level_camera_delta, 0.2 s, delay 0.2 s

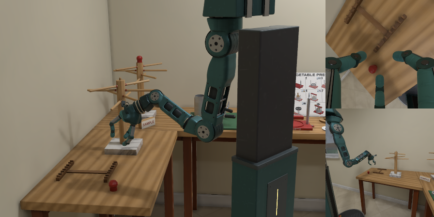R -198 582 1644, -43 90 12, 90 43 6, 58, tips 0 -38 153, 32 19 152, -32 19 153. Base. Camera 778, -1 27 96, 100 3 0

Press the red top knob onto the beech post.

R494572429491483493500t500500500i500500500m500500500 B500500500
